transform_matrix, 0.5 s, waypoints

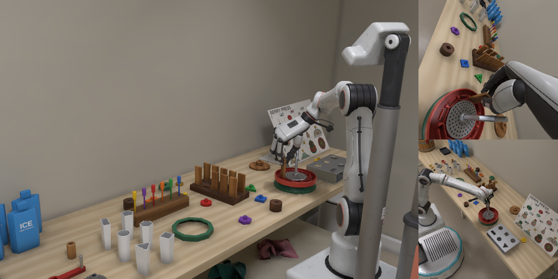R 568 -245 129, 24 -10 -96, 42 91 1, 4, tips 22 52 176, 34 78 178, 9 77 178, -14 60 80, -31 59 72. Base. Camera -536 1112 734, 73 -62 -29, -64 -77 2
matrix: -0.872 0.424 0.244 0.568 0.412 0.906 -0.099 -0.245 -0.263 0.014 -0.965 0.129; gripper: 0.004; thumb: 0.022 0.052 0.176; index: 0.034 0.078 0.178; middle: 0.009 0.077 0.178; ring: -0.014 0.060 0.080; little: -0.031 0.059 0.072
base: 0.000 0.000 0.000

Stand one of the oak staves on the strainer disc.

matrix: -0.872 0.424 0.244 0.568 0.412 0.906 -0.099 -0.245 -0.263 0.014 -0.965 0.133; gripper: 0.015; thumb: 0.022 0.044 0.176; index: 0.034 0.085 0.177; middle: 0.009 0.086 0.178; ring: -0.014 0.060 0.081; little: -0.030 0.058 0.074
